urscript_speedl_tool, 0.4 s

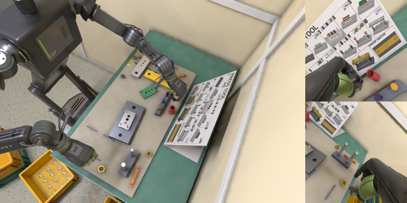R -207 796 164, 0 100 0, 93 0 -38, 14, tips 15 26 125, 15 67 125, 6 43 74, -10 41 66, -21 39 60. L 178 871 480, 1 100 0, -87 1 50, 3, tips 15 -33 124, 16 -57 126, 6 -44 68, -10 -41 59, -21 -41 54. Base. Camera 972, 6 88 46, 100 -7 0

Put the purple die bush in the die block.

speedl(in_tool([0.000, 0.000, 0.000, 0.00, 0.00, 0.00]), a=5) # right
rq_move(217) # right
set_thumb([0.000, 0.000, 0.000]) # right
set_index([0.000, 0.000, 0.000]) # right
set_middle([0.000, 0.000, 0.000]) # right
set_ring([0.000, 0.000, 0.000]) # right
set_little([0.000, 0.000, 0.000]) # right
speedl(in_tool([0.109, 0.102, -0.027, -0.01, 0.00, -0.08]), a=5) # left
rq_move(255) # left
set_thumb([0.000, -0.006, -0.003]) # left
set_index([0.000, 0.007, -0.002]) # left
set_middle([0.000, 0.000, -0.004]) # left
set_ring([0.000, -0.003, -0.001]) # left
set_little([-0.001, 0.000, -0.003]) # left
set_base([0.000, 0.000, 0.000])
